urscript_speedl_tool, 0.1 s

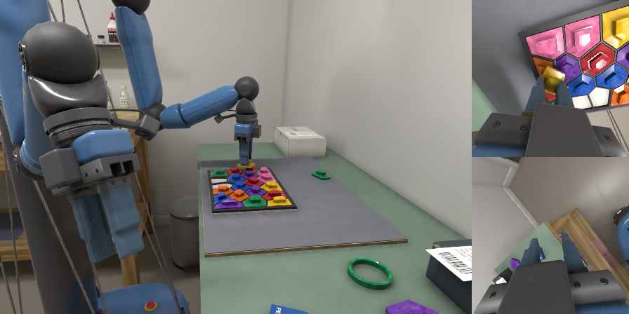R -134 200 287, 29 90 -32, -83 41 38, 39. L 35 307 921, 1 100 1, -32 1 -95, 23. Base. Camera 377, 0 31 95, 100 -1 0

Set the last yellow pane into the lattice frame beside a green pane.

speedl(in_tool([0.000, 0.000, 0.000, 0.00, 0.00, 0.00]), a=5) # right
rq_move(149) # right
speedl(in_tool([-0.178, 0.164, 0.000, 0.00, 0.00, -1.44]), a=5) # left
rq_move(253) # left
set_base([0.000, 0.000, 0.00])
